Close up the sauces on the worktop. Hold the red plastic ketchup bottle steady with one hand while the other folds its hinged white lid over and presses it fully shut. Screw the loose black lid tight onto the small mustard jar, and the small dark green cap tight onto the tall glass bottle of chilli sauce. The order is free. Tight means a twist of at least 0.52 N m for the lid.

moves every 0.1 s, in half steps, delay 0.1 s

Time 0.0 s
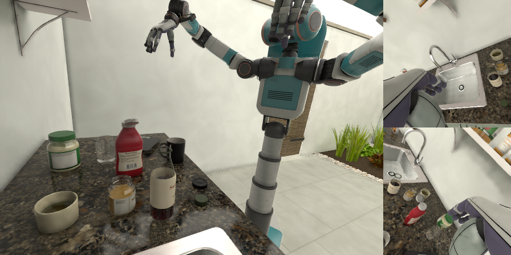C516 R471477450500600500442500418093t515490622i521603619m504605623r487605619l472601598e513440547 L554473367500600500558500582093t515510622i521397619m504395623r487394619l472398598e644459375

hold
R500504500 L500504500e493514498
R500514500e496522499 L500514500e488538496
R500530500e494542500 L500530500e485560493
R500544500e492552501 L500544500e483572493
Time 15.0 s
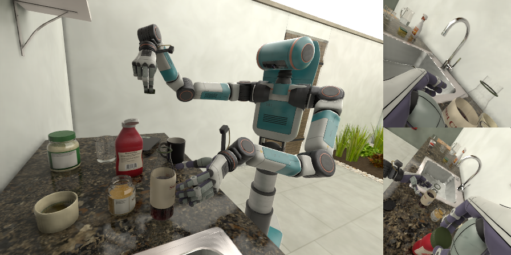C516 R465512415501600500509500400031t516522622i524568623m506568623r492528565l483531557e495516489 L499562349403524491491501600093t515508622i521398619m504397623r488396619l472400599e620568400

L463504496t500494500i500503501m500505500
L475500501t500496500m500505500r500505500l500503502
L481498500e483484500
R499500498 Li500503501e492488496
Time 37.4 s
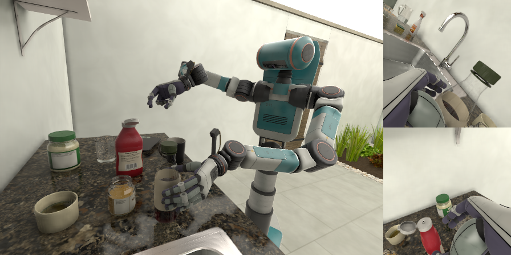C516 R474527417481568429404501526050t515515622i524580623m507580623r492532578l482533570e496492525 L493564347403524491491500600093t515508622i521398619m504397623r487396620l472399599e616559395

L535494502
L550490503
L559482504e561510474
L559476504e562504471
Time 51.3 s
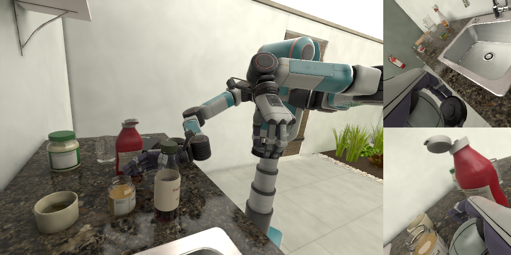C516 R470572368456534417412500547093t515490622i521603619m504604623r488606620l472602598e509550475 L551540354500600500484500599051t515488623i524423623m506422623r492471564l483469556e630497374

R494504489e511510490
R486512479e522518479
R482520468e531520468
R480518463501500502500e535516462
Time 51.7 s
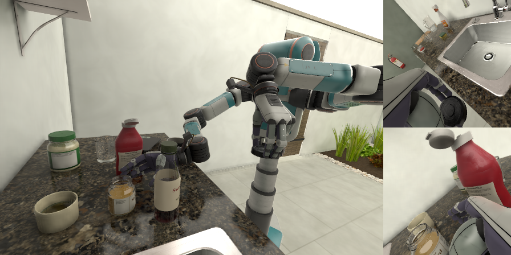C516 R468574365456534417412500547093t515490622i521603619m504604623r488606620l472602598e511552473 L551540354500600500484500599051t515488623i524423623m506422623r492471564l483469556e630497374

R480514463t500502500i500499501m500499500r500498500l500499501e536512459
R481508464t500505500i500496502m500496500r500495500l500497502e536506457
R481504466t500505500e534500458
R486500473t500505500m500496500r500496500l500497502
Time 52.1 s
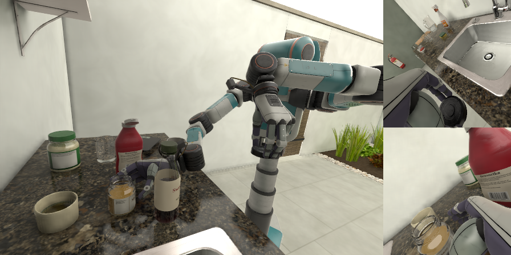C516 R463577357456535417412500547093t515492622i521602620m504603623r488603620l472601599e519555464 L551540354500600500484500599051t515488623i524423623m506422623r492471564l483469556e630497374

R492498484i500497501m500496500r500496500l500497502 L503498501
R495498493t500504501m500499500
R497500499t500501500i500499500r500501500l500499500 L498500501
Rt500501500r500500499
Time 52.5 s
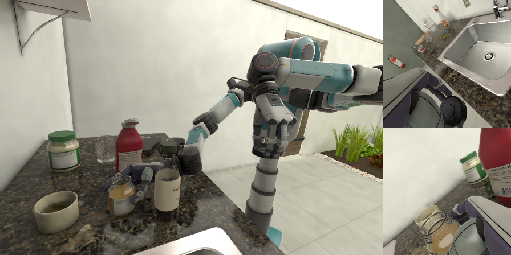C516 R461578352456534417412500547086t515497622i521598621m504599623r488598620l472597601e523553458 L552540354500600500484500599051t515488623i524423623m506422623r492471564l483469556e630497374

R499498503t500506500i500497501m500498500r500495500l500497501
Rt500500499i500499501m500500499r500500499l500499500
Rt500502500i500496501m500497500r500498500l500498501
Rt500503500i500495501m500495500r500496500l500501500
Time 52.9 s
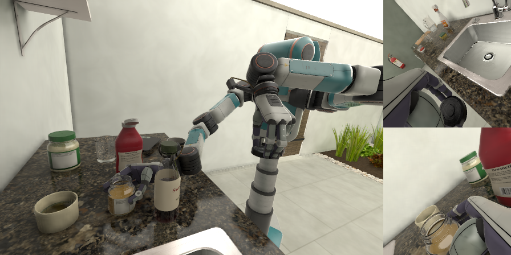C516 R461578352456534417412500547081t515501622i521596621m504598623r488596619l472595602e523553458 L551540354500600500484500599051t515488623i524423623m506422623r492471564l483469556e630497374

R504498499r500494500l500501500
Rt500504500i500496501m500495500r500495500l501499500
Rt500503500i500496501m500495500r500495500l501497501
Rt500503500i500493501m500495500r500494500
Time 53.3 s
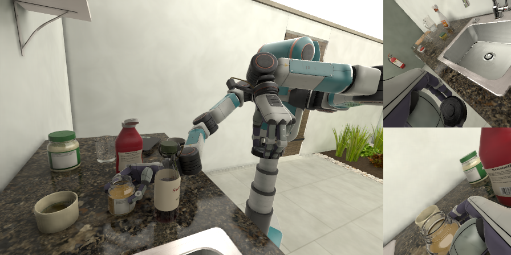C516 R461578352456534417412500547073t515504622i521591622m504593623r488591619l472595602e523553458 L551540354500600500484500599051t515488623i524423623m506422623r492471564l483469556e630497374

Rt500498500i500494500m500495500r500495500l500501500
Rm500495500r500495500l500501500
Ri500503500m500495500r500495500 Lt502482496
Rm500495500r500495500l500497501
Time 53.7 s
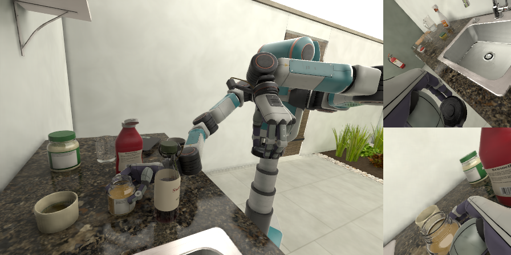C516 R461578352456534417412500547067t515503622i521584623m504587623r488585619l472594602e523553458 L551540354500600500484500599051t515488623i524423623m506422623r492471564l483469556e630497374

Rm500495500r500495500l500496502
Rm500495500r499500500l500497501
Ri500501500m500495500r500501500
Rt500503500i500499500m500499500r500499500l500497501
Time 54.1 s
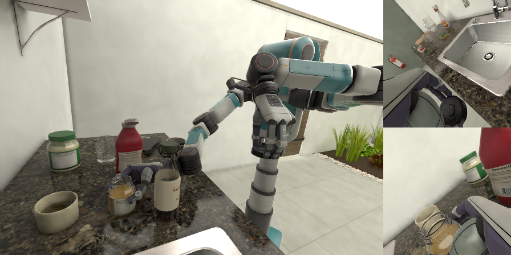C516 R461578352456534417412499547067t515502622i521588623m504582623r488581619l472591604e523553458 L551540354500600500484500599050t516487622i524423623m506421623r492471564l483469556e630497374

Rt500510500i500496500m500498499l500494502
Rt500517499i500492501m500497499l500491503 L501498502
R499498503t500517499i500492501m500494499r500497500
R500500500t500517498i500493500m500489498 Lt500482497
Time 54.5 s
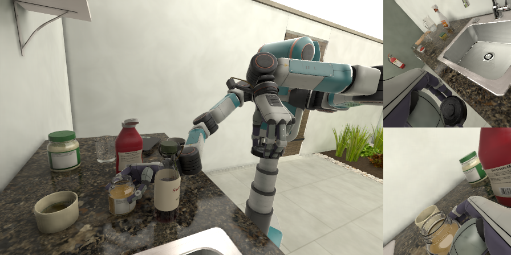C516 R461578352455534417412499547064t516505622i521586623m504582623r487581619l472586605e523553458 L551540355500600500484500599050t516487622i524423623m506421623r492471564l483469556e630497374

Ri499492500l500497501
R502500499
hold
hold
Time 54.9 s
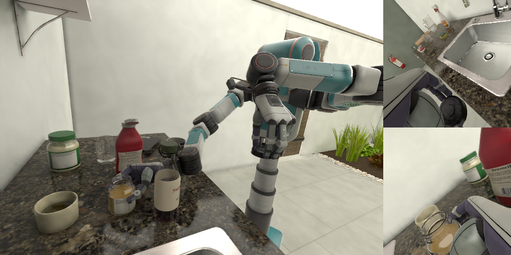C516 R461578352456534417412499547061t516507623i521583623m504582623r487582620l472580607e523553458 L551540354500600500484500599050t516487622i524423623m506421623r492471564l483469556e630497374

hold
hold
R497488503
R500476506
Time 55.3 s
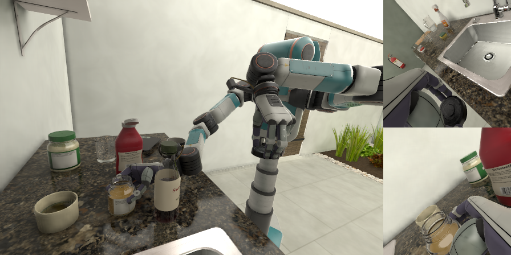C516 R461578352456535417412499547061t516507623i521583623m504582623r487582620l472579607e523553457 L551540354500600500484500599050t516487622i524423623m506421623r492471564l483469556e630497374

R510460516
R527450527
R540454547
R555460563e465520568
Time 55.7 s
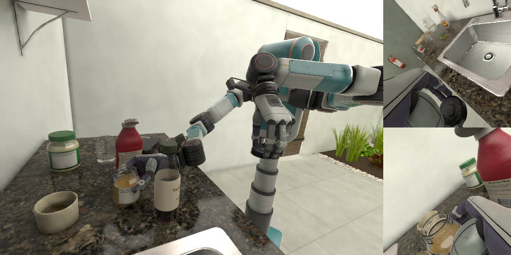C516 R465571357456535417412500547061t514507623i520583623m504582623r487582620l472579607e519554463 L551540354500600500484500599050t516487622i524423623m506421623r492471564l483469556e630497374

R561462574e468518571
R563462575e474516565
R563464573e481514558
R564464572e485512552 Lt499482497
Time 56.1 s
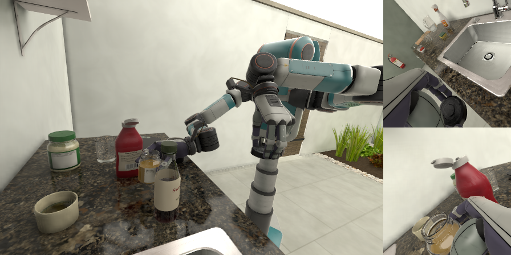C516 R478564372456535417412500547061t514507623i520583623m504582623r487582620l472579607e513558477 L551540354500600500483500599050t516487622i524423623m506421623r492471564l483469556e630497374

R566466570e491514546
R570474564e511534536 L499500503
R581488547e540560517 L496502506500498500500
R592504524e564572496 L488508513500496500500
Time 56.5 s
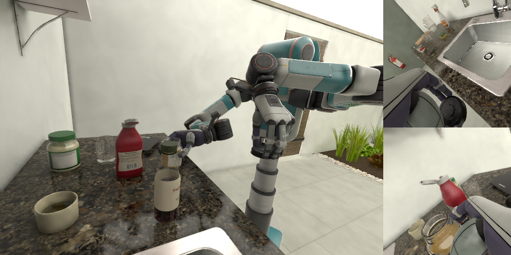C516 R490559385456535417412499547061t514507623i520583623m504582623r487582620l472579607e512563487 L551540354500600500484500599050t514487622i524423623m506421623r492471564l483469556e630497374

R590524491e580568473 L473520520500492500500t502482497
R585538465e583556459 L460528529498488501500e448502521
R580546452e586546454 L445538541498486501500e431498533
R574546452e582536457 L436544546500484500500e419510542
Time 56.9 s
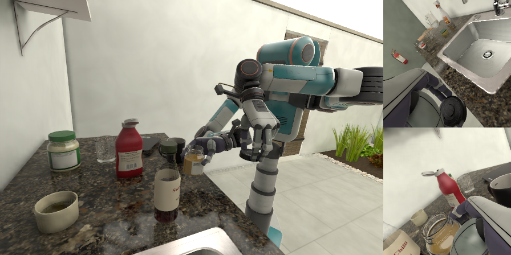C516 R509564384456535417412499547061t514507623i520583623m504582623r487582620l472579607e528577483 L545544358500600500478500598051t514487622i524423623m506421623r492471564l483469556e623498377

R557544463 L433546550500482500500
R538542476 L433546550500482500500
R517532489t503516497i501494500 L441540543498484501500
R507522502 L454532538498488501500
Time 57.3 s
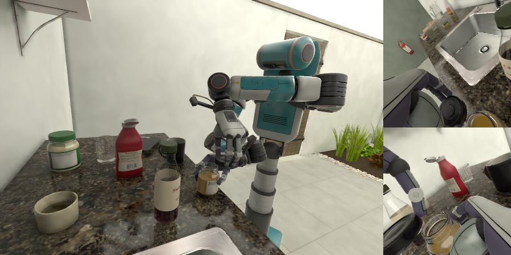C516 R522576375455534417412499547061t514507623i520583623m504582623r487582620l472579607e541583476 L529556370500600500464500593051t515487622i524423623m506421623r492471564l483469556e604502388

R503508503 L469520526500492500500
L481512513501494502500
R502500499 L495506504
Rt499516497i500493500
